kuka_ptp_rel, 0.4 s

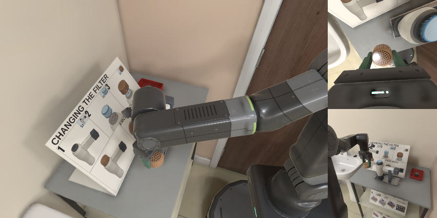R joints -9 27 74 0 79 -143, 559 12 997, 0 1 -100, -47 -88 -1, 56. Torso joints 350. Base. Camera 488 311 1558, 8 -66 -75, -99 -10 -2

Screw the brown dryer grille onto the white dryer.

PTP_REL {A1 7.01, A2 -0.48, A3 -9.77, A4 -0.28, A5 10.48, A6 -13.75}
GRIP(43.7)
